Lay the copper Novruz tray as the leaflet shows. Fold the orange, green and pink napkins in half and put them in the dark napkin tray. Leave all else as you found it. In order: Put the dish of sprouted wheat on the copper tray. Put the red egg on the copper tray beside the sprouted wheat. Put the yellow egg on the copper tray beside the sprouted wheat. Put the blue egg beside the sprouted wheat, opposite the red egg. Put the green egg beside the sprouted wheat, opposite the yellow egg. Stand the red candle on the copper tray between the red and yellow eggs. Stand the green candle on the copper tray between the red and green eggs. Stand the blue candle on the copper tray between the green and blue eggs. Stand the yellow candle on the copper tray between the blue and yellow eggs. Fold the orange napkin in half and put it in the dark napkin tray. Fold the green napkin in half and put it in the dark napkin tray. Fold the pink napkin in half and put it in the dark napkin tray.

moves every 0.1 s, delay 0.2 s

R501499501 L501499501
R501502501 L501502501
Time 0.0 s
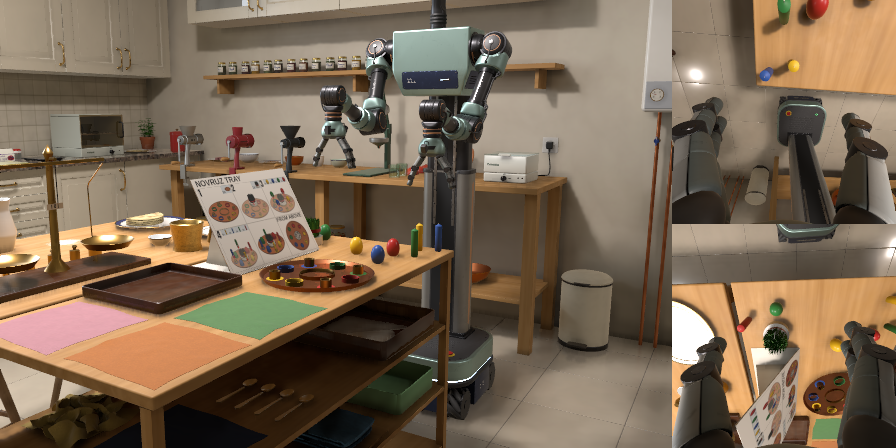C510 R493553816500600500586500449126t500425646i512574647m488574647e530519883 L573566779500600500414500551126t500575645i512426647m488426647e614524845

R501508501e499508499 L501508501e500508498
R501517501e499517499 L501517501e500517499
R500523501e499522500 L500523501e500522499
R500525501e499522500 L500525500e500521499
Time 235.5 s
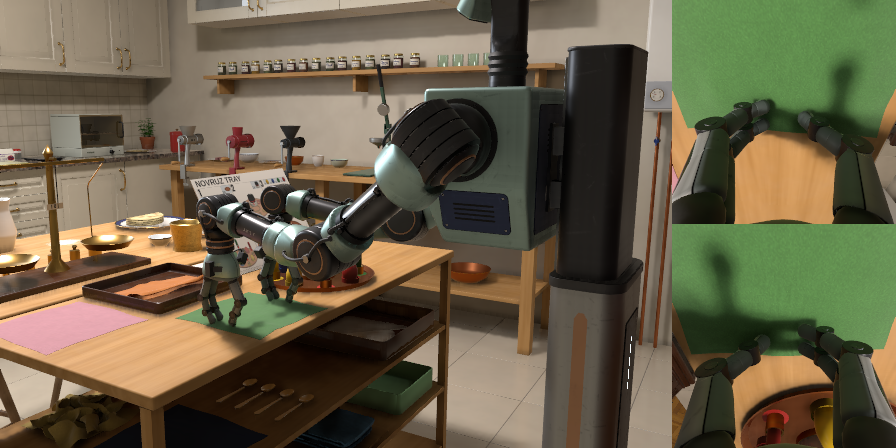C510 R464617628500600497416502555031t500476646i512523646m488523647e537565598 L436617586501600502584500446031t500524645i512477647m488476647e495567531

L501502499500500500500
R502503499
R502504499 L501502500
Rm500500501
hold
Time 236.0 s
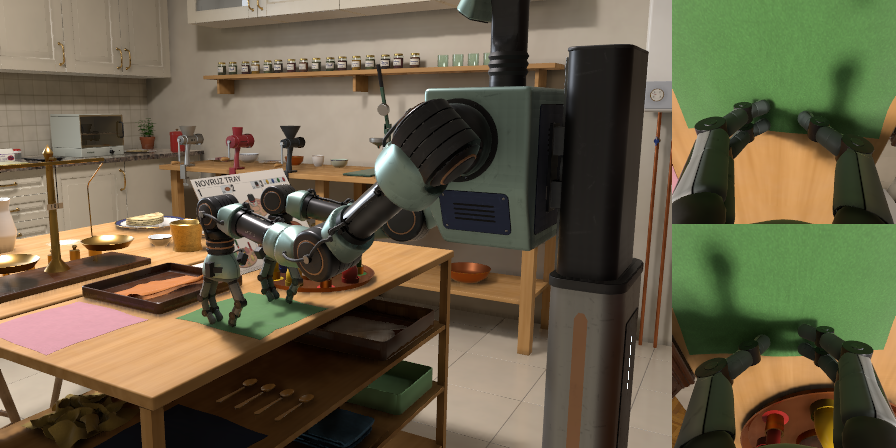C510 R464617628500600497416502555030t500476646i512523646m488523646e537565598 L436617586501600503584501446030t500524645i512477647m488477646e495567531

L501503499
Lt500500501
Lm500499501
Ri500501501m500500502
hold
Ri500501500m500501502
L501503500
Rt500505500i500495500m500496501 Lt500496500i500504500m500504501
Rm500495500 Lt500495500i500505500
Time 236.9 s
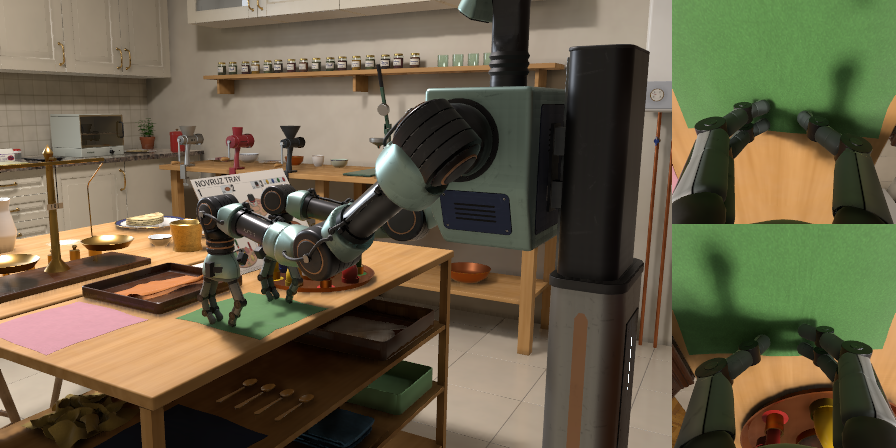C510 R464617628500600497416501555030t500476646i512523647m488523647e537565598 L436617586501600503584501446030t500524646i512477647m488477646e495567531

Rt500505500i500495500m500494500 Lt500494500i500505500m500505500
Rt500505500i500494500m500495500 L502502499t500494500i500505500m500506500
Rt500505500i500494500m500495500 Lt500494500i500505500
Rt500505500i500495500 L501503499t500494500i500505500m500505500
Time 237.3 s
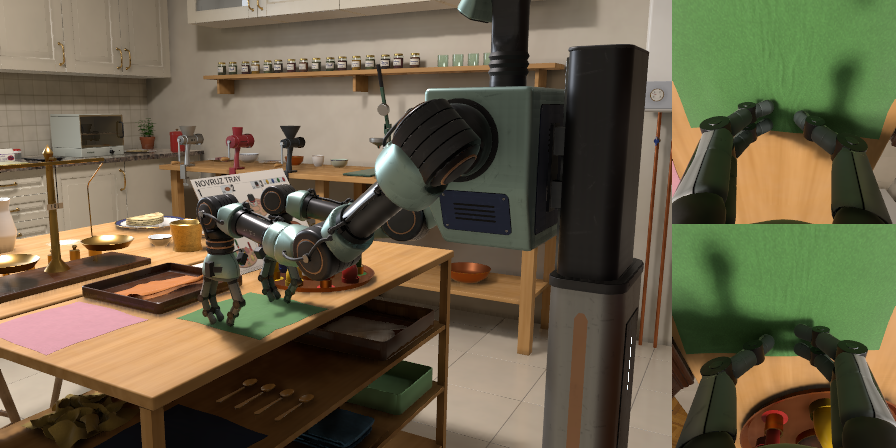C510 R464617628500600497416501555020t500481646i512519647m488518646e537565598 L436617586500600503584501446021t500519646i512481647m488481647e495567531

Rt500505500i500495500m500496501 Lt500494500i500505500m500505500
Rt500505500i500495500 Lt500494500i500505500m500505500
Rt500505500i500495500m500496501 Lt500494499i500505500m500505500
Rt500506500i500495500m500495500 L500502500t500494499i500505500m500505500
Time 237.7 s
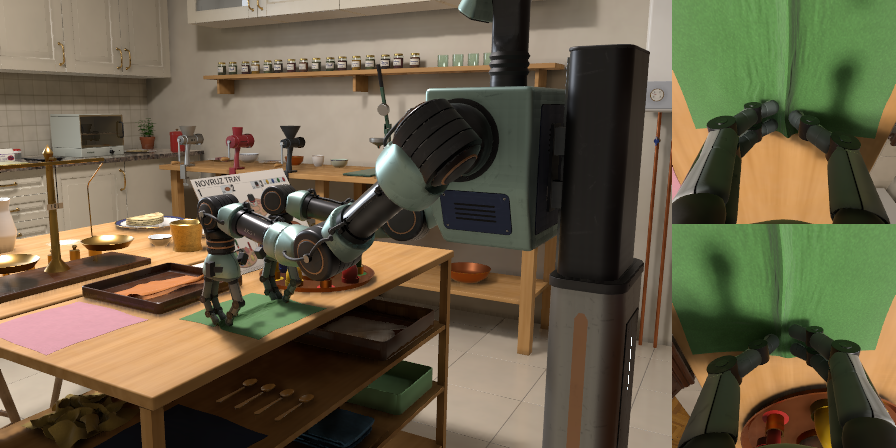C510 R464617628500600497416502555010t500487646i512512647m488514646e537565598 L437617586501600503584501446009t500513646i512487647m488487647e495567531

R502505499t500506500i500494500m500501500 Lt500494500i500505500m500505500
Rt500502500i500494500m500501500 L501502499t500495500i500506500m500504500
R502505499t500501499i500493499 Lt500494499i500506499m500505500
Ri500493499 Lt500499499i500508499m500506500
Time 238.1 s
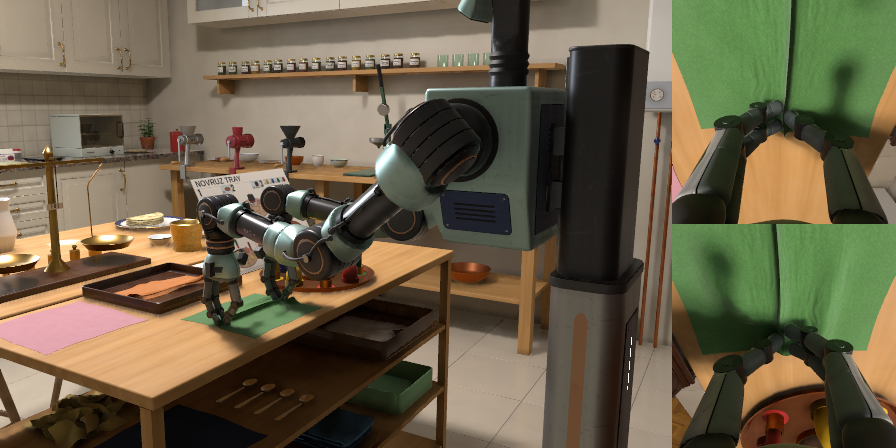C510 R464617628500600497416502555003t500490647i512508647m488513647e536565598 L437617586501600503584501446000t500508646i512491647m488492647e495567531

R502504499t500511495i500493496m500493497 Li500503499
Rt500521490i500488493m500486495 L501504499t500488495i500510496m500508497
Rt500527485i500483490m500481492 Lt500478489i500516492m500513493
R502503500m500487494 L501503498t500471484i500521488m500518489
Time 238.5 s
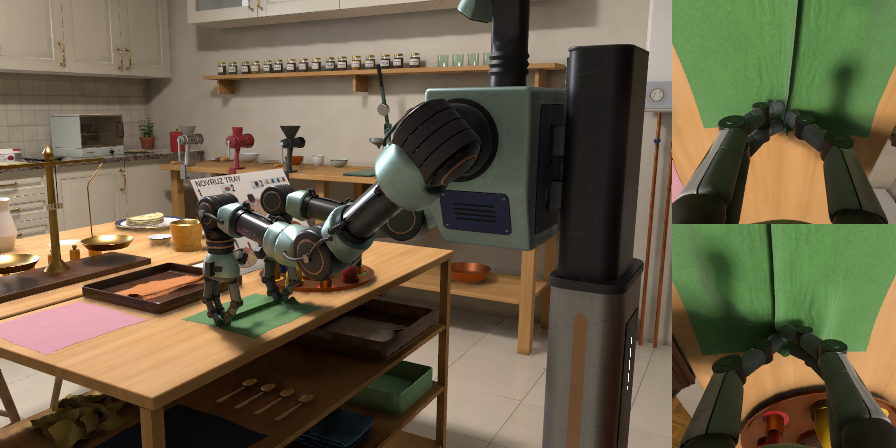C510 R464617627500600497416502555000t500492645i512504647m488510645e536565598 L436617586500600503584501446000t500510647i512493648m488494647e495567531

Rt500522487 Lt500472484
R501504501 L500502499m500518490
hold
L500503499
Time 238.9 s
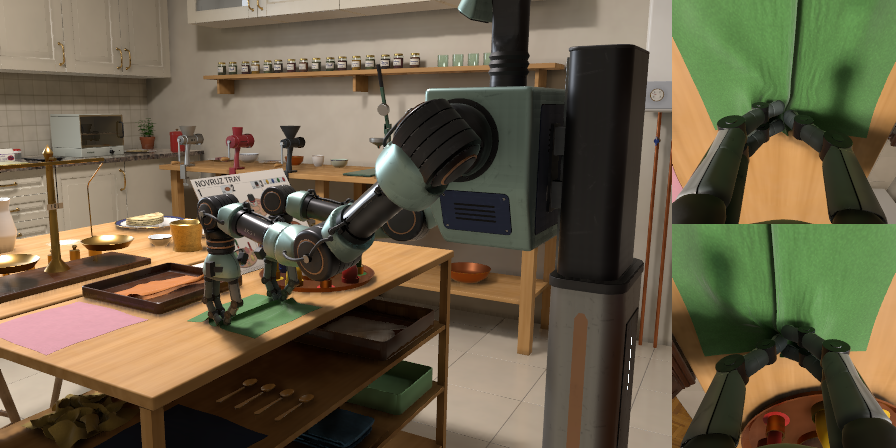C510 R464617627500600496416502555000t500495645i512505646m488504643e537565598 L437617586501600503584501446000t500508646i512493648m488494647e495567531

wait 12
R502501501 L500500499
R502498501501500501500 L499497499
R501491501 L499490499
R500482501501500502500 L499482499501500501500
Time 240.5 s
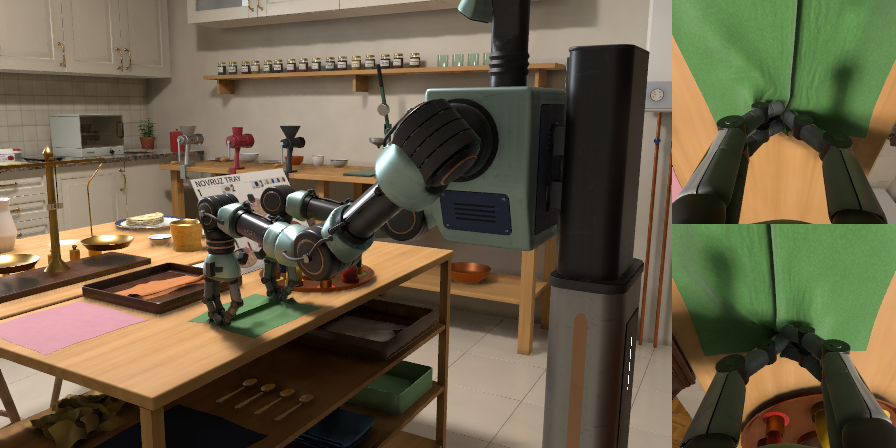C510 R464617627500600496416502555000t500495645i512505646m488504643e537565598 L437617586501600503584500446000t500508646i512493648m488494647e495567531

R499475502501500503500 L498476500502500502500
R499473502502499504500 L497474501502500502500
R497473504503499506500 L495473502503501503500
R494474505503500507500 L493473503505501506500
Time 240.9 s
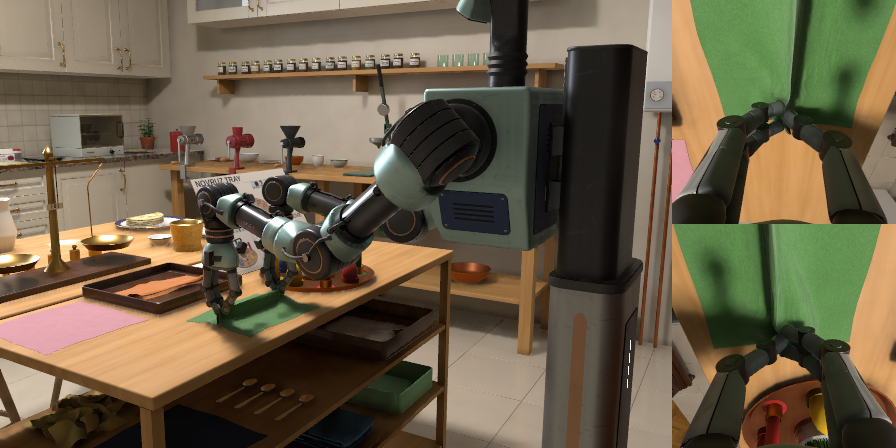C510 R463610628497600497416499555000t500495645i512505646m488504643e537566597 L436610587500600505584503446000t500507646i512493647m488494647e495566532

R493475505503500507500 L492475503506500507500
R493475506504500508500 L491475504506500506500
R491476507504500508500 L489476506506500507500
R489478508504500508500 L488477507506500507500
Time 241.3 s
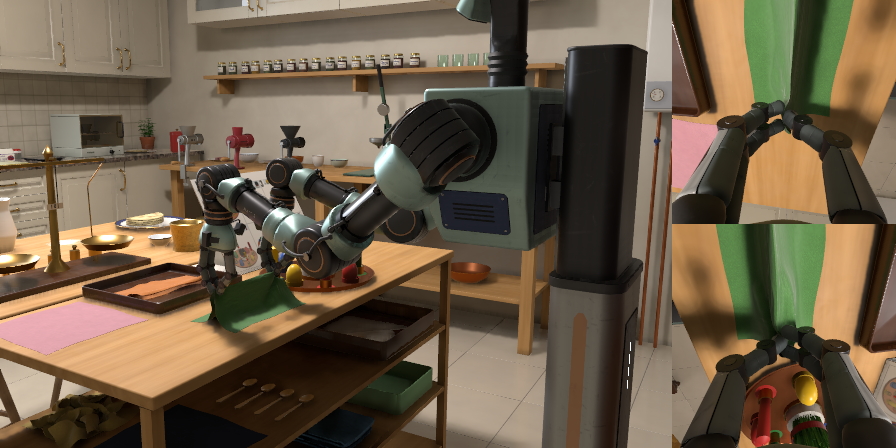C510 R460599630486599502417487554000t500495645i512505646m488504643e537566596 L433599589492599512583513446000t500507646i512493647m488494647e495566532

R487479510504500508500 L487479508506500507500
R486481510504500509500 L485480508506500507500
R486483511504499509500 L484482509506501508500
R485482511505499509500 L483482510506501508500
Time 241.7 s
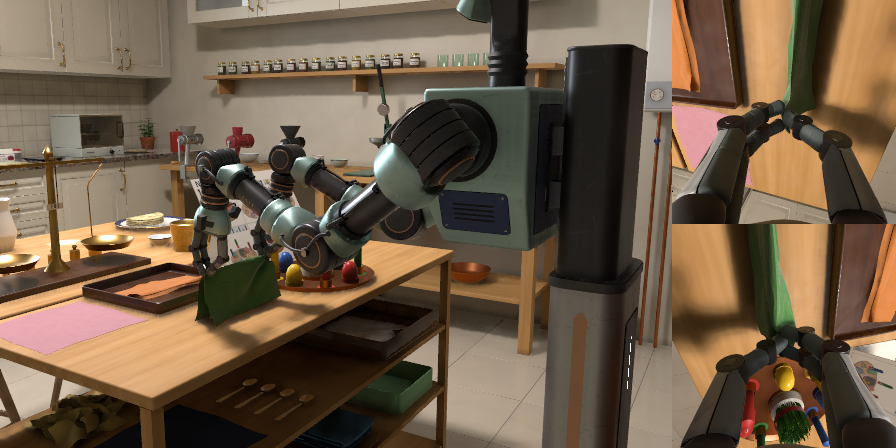C510 R454590634475596507419475553000t500495645i512505646m488504643e536564597 L427590592483596521581526447000t500507646i512493647m488494646e494564533

R485483511505500508500 L483483509506500507500
R484484511504500508500 L483484509506500507500
R486486511504500508500 L485485509505500507500
R489487509504500507500 L487486507505500506500
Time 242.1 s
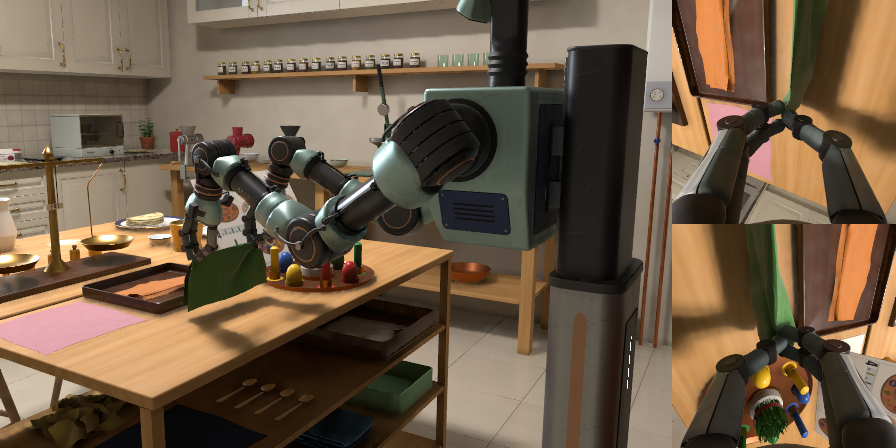C510 R447583638463592513423461550000t500495645i512505646m488504643e534562598 L420583597473592529577539450000t500507646i512493647m488494646e492562533

R492490506503499505500 L491490505504500505500
R495494504501499503500 L495494502
L498496500501500502500
L499497499
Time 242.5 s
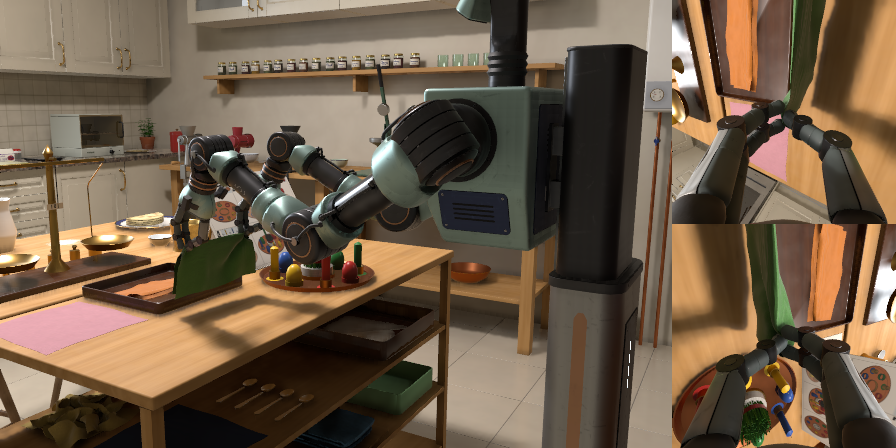C510 R441579642455588517426453548000t500495645i512505646m488504643e534560600 L415579600467588534574547452000t500507646i512493647m488495646e490560533

R502499500 L500499499
hold
hold
hold
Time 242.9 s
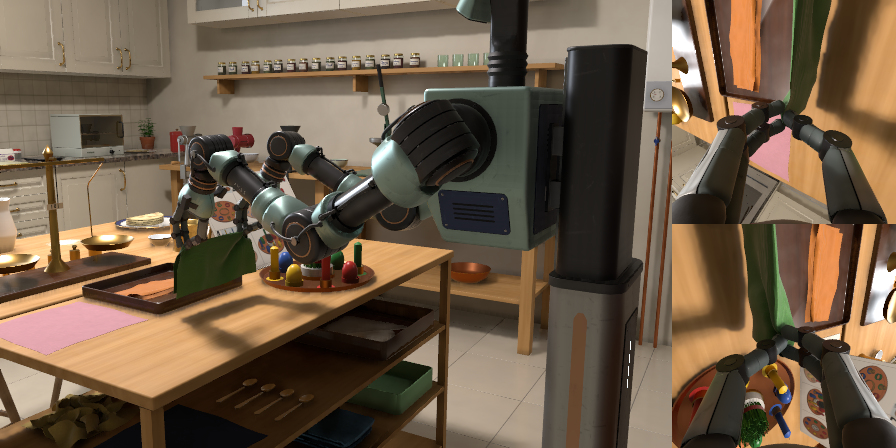C510 R441578642454587516426452548000t500495645i512505646m488504643e533560601 L414578601466587535574548452000t500507646i512493647m488495646e490560533

hold
hold
hold
hold
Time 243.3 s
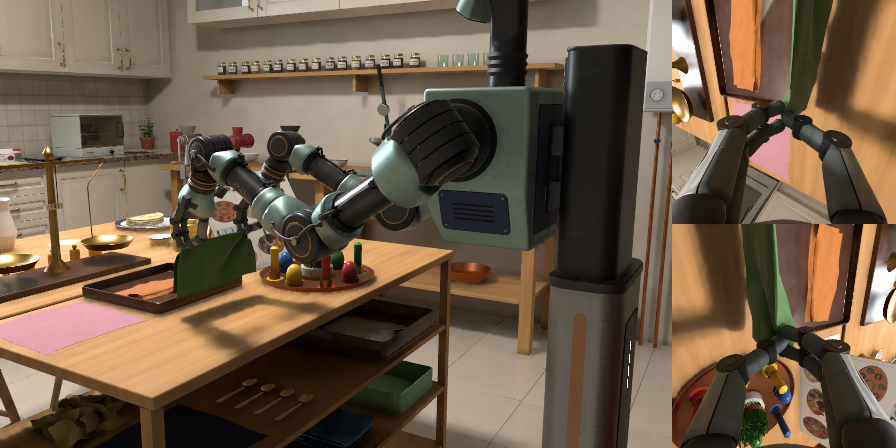C510 R441578642454587516426452548000t500495645i512505646m488504643e534560601 L414578601466587535573548452000t500507646i512493647m488495646e490560533

hold
hold
hold
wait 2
Li500521489
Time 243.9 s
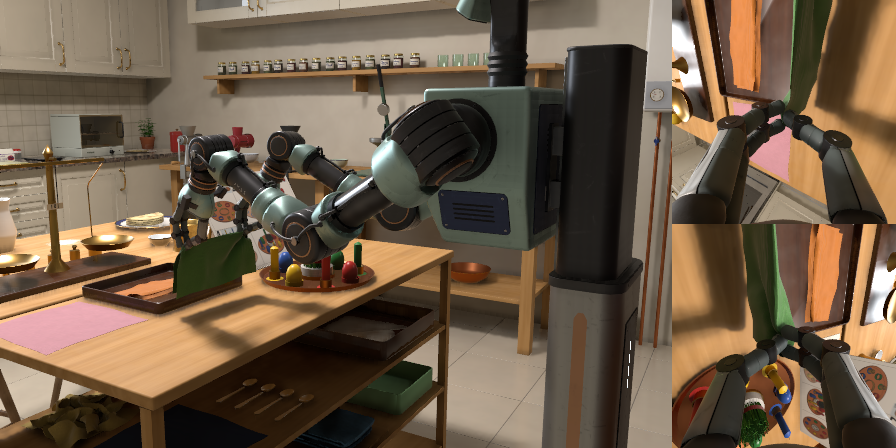C510 R441578642454587516426452548000t500495645i512505646m488504643e534560601 L414578601466587535573548452000t500507646i512493647m488495646e490560533

hold
hold
hold
hold
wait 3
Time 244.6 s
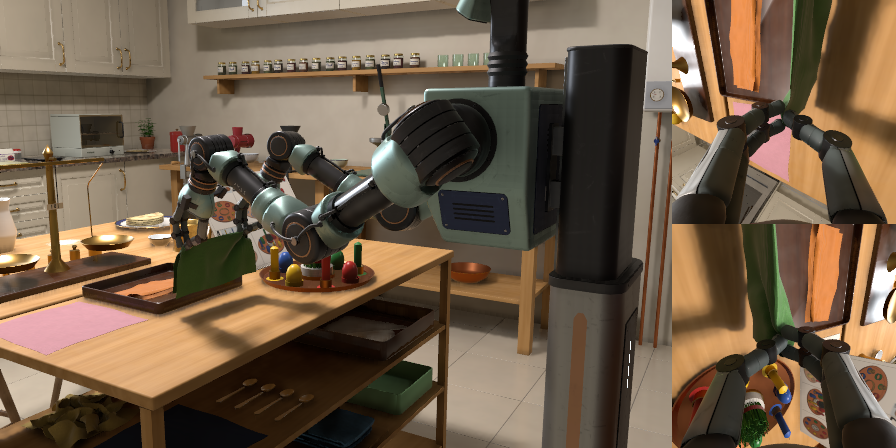C510 R441578642454587516426452548000t500495645i512505646m488504643e534560601 L414578601466587535573548452000t500507646i512493647m488495646e490560533

hold
hold
hold
hold
hold
